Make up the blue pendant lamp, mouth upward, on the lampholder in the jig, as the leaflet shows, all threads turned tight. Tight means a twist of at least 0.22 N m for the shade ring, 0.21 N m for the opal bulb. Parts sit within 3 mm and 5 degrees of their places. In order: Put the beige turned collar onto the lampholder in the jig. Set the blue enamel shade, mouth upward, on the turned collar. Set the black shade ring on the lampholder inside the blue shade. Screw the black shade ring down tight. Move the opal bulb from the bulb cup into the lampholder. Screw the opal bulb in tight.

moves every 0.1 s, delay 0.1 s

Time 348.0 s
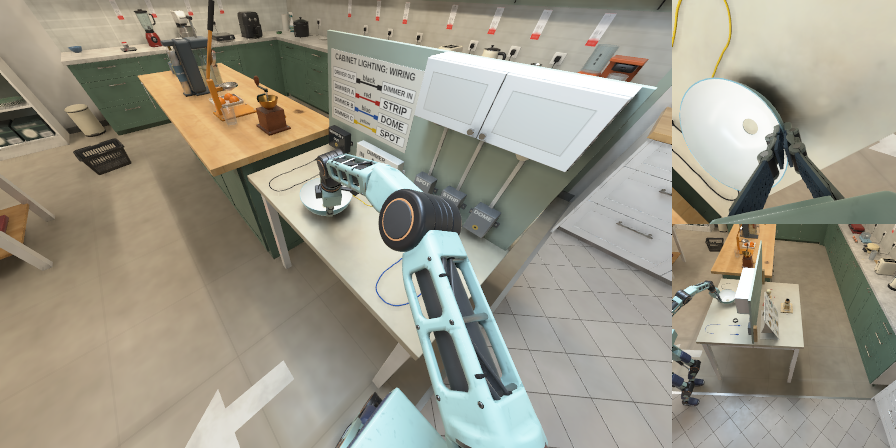C547 R495649410496595530514531406002e531560311 E548547

R521469478501503501500
R531473469500505501500
R538477465500506500500
R539480465499506500500
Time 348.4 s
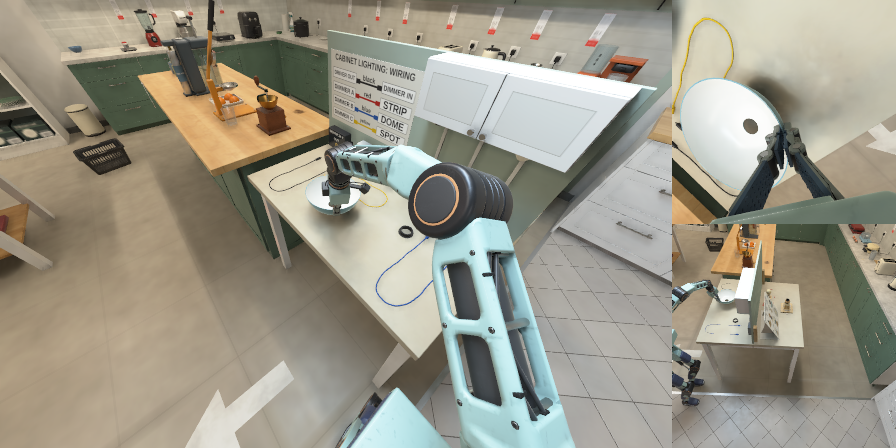C547 R503639400497595530509531405002e540543304 E548547

R539482465499507500500
R540484465499508500500e521467469
R541485465500508500500
R541485466500507500500
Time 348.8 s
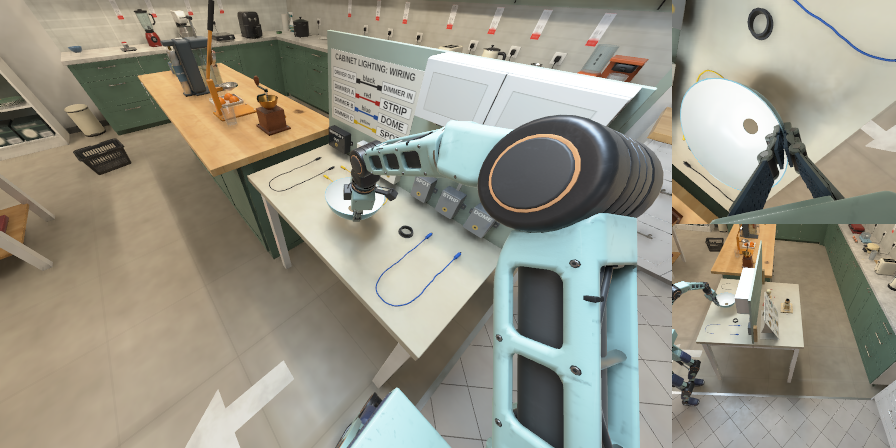C547 R521631385500595530499530405002e549526291 E548547

R542486465499508500500
R541487465499509499500
R541487466500509499500
R542487466500508500500
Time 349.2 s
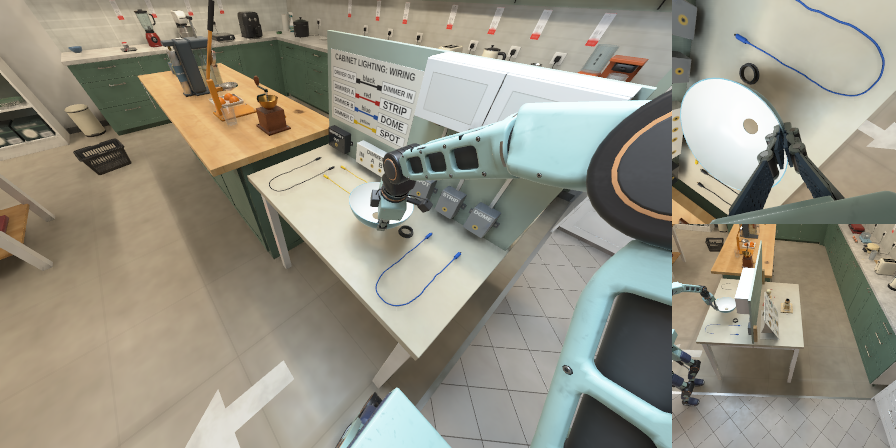C547 R538626369503596529487529405002e555514276 E548547

R542487465500508500500
R542488465500509499500
R542488465500509499500
R542489465500508499500
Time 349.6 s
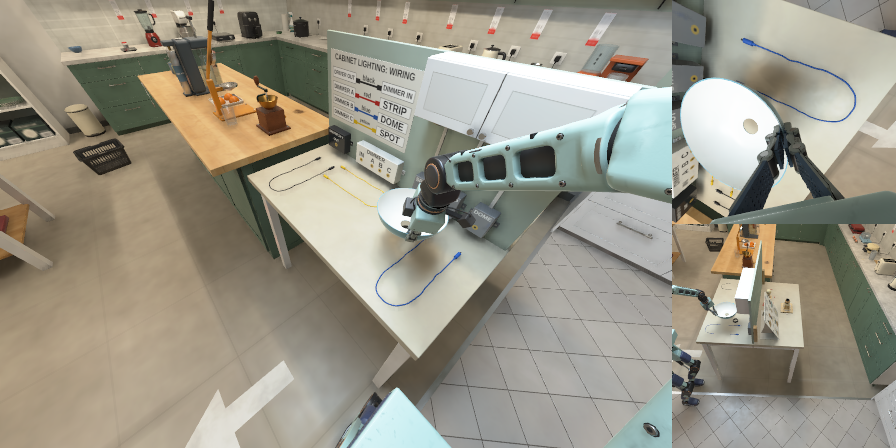C547 R557621353507596528475529408002e556506260 E548547

R542489465501508499500
R542490465501508499500
R542490465501508499500
R543491464500508499500
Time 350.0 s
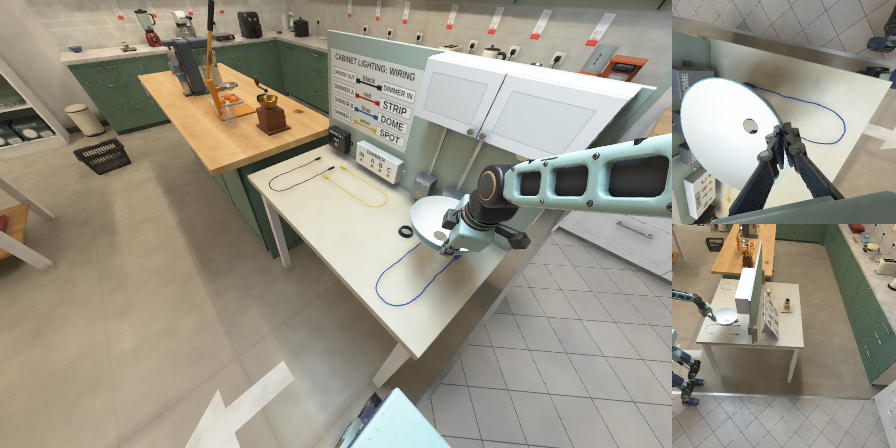C547 R575616338511596528464530411002e554501247 E548547

R542492464500507499500
R542493464501507499500
R541495466501506499500
R537496468500505499500
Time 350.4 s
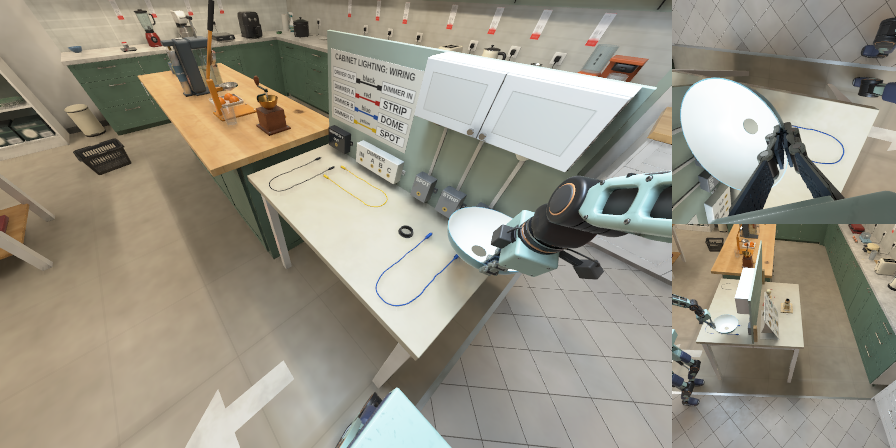C547 R593613322513595527455530416002e551499237 E548547

R529497475500504499500
R520498482
R511499491501501498500
hold
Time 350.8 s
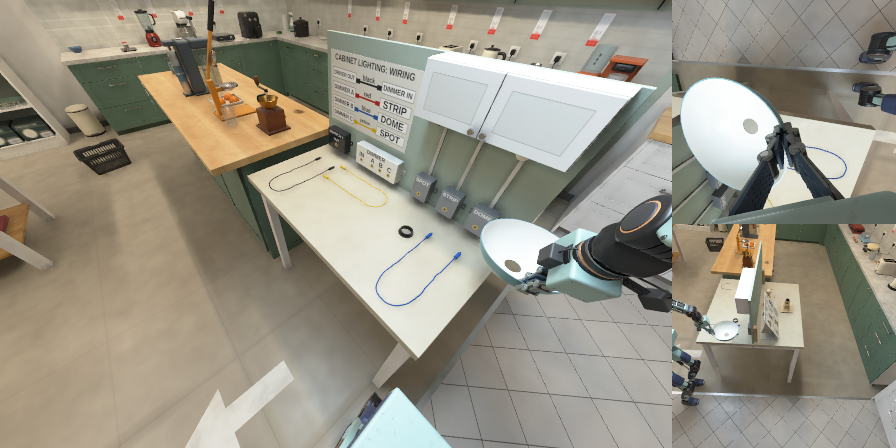C547 R606612310515595526450530418002e550499234 E548547

hold
R499499500
hold
B503496496
